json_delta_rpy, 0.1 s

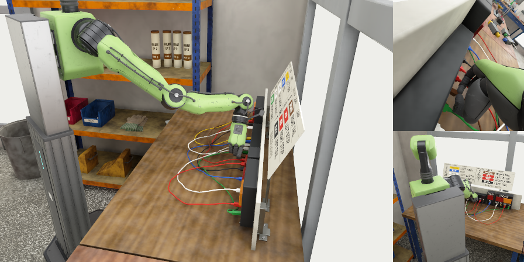R 451 -530 38, 5 10 -99, -80 -59 -10, 0, tips 17 40 106, 19 54 108, 6 45 63, -10 43 56. Base. Camera -386 -1290 697, 57 70 -44, 78 -63 0

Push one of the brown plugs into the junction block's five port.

{"arm": {"thumb": {"thumb_x": 1.2, "thumb_y": 1.0, "thumb_z": -1.0}}}
